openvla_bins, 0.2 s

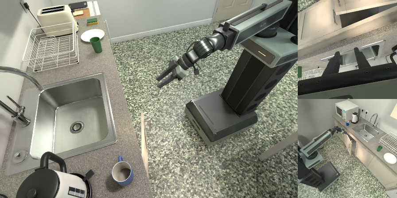R 55 -87 820, -69 50 52, 10 78 -62, 40. Camera 1473, -4 -61 -79

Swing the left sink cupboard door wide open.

129 138 141 128 128 128 93
